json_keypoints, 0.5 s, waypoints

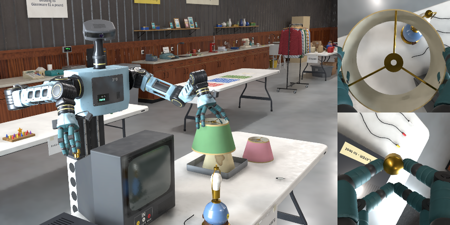R 567 -510 438, 45 -23 -86, 58 -65 49, 20, tips 19 -19 130, 19 18 131, -19 6 127, -19 -5 127. L 658 166 420, 45 -8 -89, -17 -99 0, 112, tips 19 72 128, 19 -72 127, -19 -74 127, -19 73 127. Base. Camera 1715 -1197 857, -68 70 -22, 72 70 -2
{"right": {"points": [512.1, -481.7, 541.0, 554.8, -496.5, 428.0, 578.3, -522.7, 447.6], "thumb": [18.6, -18.5, 130.5], "index": [18.6, 17.9, 130.6], "middle": [-18.6, 5.8, 127.0], "ring": [-18.6, -5.5, 126.9]}, "left": {"points": [604.3, 175.4, 526.7, 646.4, 101.0, 419.8, 669.1, 230.7, 419.6], "thumb": [18.9, 71.5, 127.6], "index": [18.6, -72.4, 127.5], "middle": [-18.6, -73.5, 126.8], "ring": [-18.6, 73.2, 126.6]}, "base": [0.0, 0.0, 0.000]}

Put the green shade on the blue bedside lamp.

{"right": {"points": [508.5, -483.4, 542.5, 555.7, -502.8, 433.1, 570.8, -519.7, 445.7], "thumb": [18.6, -3.0, 124.9], "index": [18.6, -6.9, 118.7], "middle": [-18.6, -5.2, 121.5], "ring": [-18.6, 5.5, 121.4]}, "left": {"points": [600.8, 174.1, 528.9, 643.3, 99.8, 422.1, 666.0, 229.5, 422.1], "thumb": [18.7, 53.5, 133.3], "index": [18.6, -44.9, 135.3], "middle": [-18.6, -41.6, 135.7], "ring": [-18.6, 46.2, 134.6]}, "base": [65.6, 2.4, -0.130]}
